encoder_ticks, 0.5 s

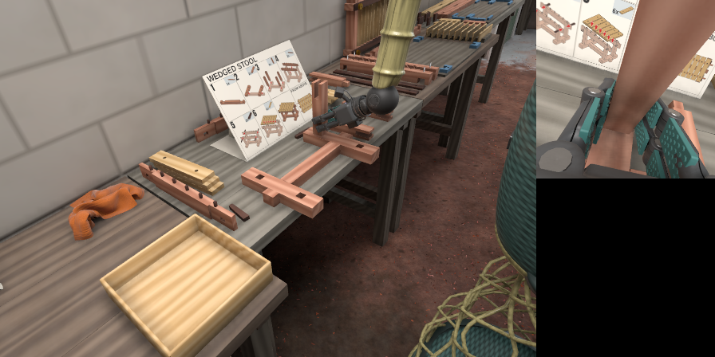R joints 130 1 15 127 14 57 -14, 741 -105 886, 85 4 -52, 4 -100 0, 36. Torso joints 621. Base. Camera 90 738 1438, 61 -54 -59, -71 -70 -10
3525,2057,2214,3495,2203,2696,1886,36,621,0,0,2048

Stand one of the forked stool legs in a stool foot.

3520,2056,2213,3494,2202,2701,1887,62,621,0,0,2048
